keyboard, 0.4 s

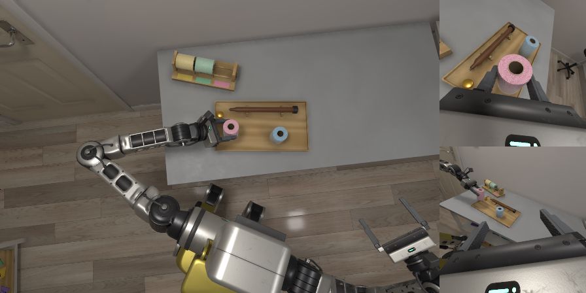R 456 765 -63, -42 29 86, 77 -39 51, 110. L 33 981 228, 81 55 19, 32 -14 -94, 59. Base. Camera 1905, -1 99 16, 100 1 0

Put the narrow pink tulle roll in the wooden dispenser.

L> d1 r29 w54 k19 q18 l3 x5
